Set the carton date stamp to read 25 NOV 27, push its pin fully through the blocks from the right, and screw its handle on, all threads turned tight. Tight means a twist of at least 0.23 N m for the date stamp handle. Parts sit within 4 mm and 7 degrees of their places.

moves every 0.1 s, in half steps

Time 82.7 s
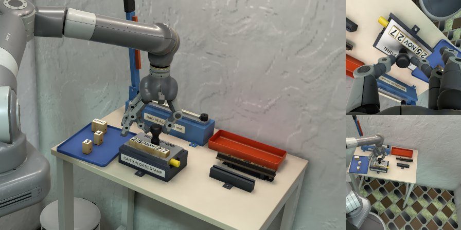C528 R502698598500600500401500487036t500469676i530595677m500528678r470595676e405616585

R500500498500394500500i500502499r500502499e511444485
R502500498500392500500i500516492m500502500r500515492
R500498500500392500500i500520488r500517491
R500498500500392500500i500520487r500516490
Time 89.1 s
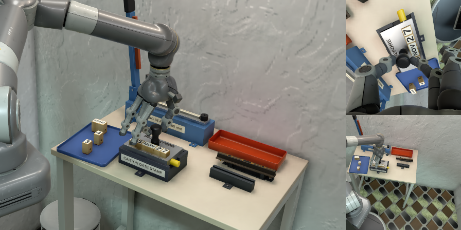C528 R502698597500600500411500454030t500472676i530595676m500525678r470597676e406611583

R498500502500604502500e491564515
R500500502500564502500
R500500502500522500500
hold
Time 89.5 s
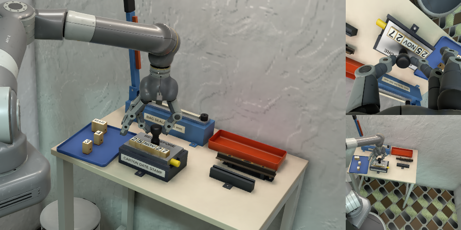C528 R502698598500600500400500503030t500472676i530595676m500525678r470597676e404620585

hold
Rt500507498m500490497
Rt500502499m500497499
Rt500499500m500501500
R500500498500492500500t500498500m500502500
R500500498500452500500t500497500m500503500
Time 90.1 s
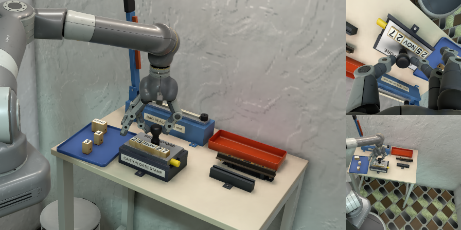C528 R502698598500600500400500495034t500469676i530595676m500527678r470597676e404619585

R500500498500412500500t500497500m500503500
R500498498500394500500
R502498498500392500500
R502500500500392500500i500510495m500501500r500509495
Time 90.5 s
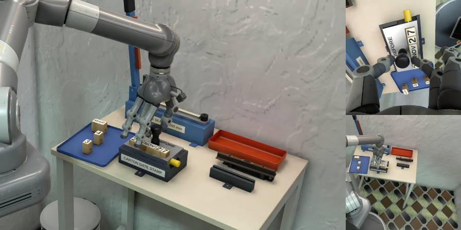C528 R502698597500600500434500425039t500467676i530595676m500529678r470597676e407606582

R500500500500392500500i500517491m500501500r500516491e518446480
R500498500500392500500i500520488m500501500r500516490
R500498500500392498500i500518487m500501500r500513491
R502500498500392498500i500511492
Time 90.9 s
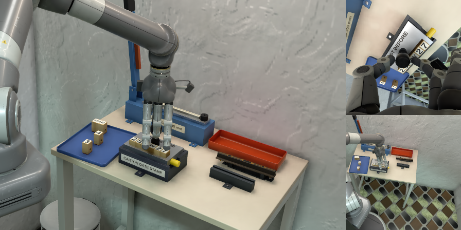C528 R502698597500600500513500401040t500467676i530618663m500530678r470613667e412593577

R500500498500392500500i500508493r500507494
R502498500500392500500i500505496r500507495e530456471
R502498502500392500500
R500500500500394500500i500502498
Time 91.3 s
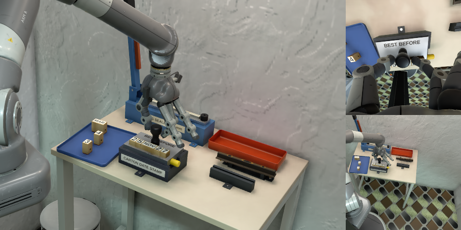C528 R502698598500600500582500443041t500467676i530625657m500531678r470619662e419583570

R500500500500392500500r500507494
R500500500500392500500
R500498500500392500500i500504497e532470471
R500498500500392500500
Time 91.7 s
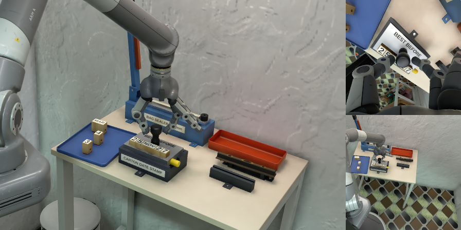C528 R503698598500600500597500524041t500467676i530623659m500531678r470625657e427575563

R498500500500394500500i500503497
R500500500500394500500
R500500500500392500500
R500500500500392500500e530486473
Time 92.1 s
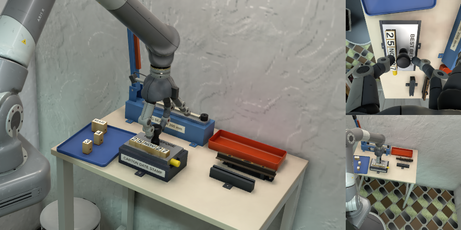C528 R502698598500600500547500588041t500467676i530625657m500531678r470625657e435569556

R498498500500394500500
R498498500500394500500
R500500500500392500500
R500500498500392500500
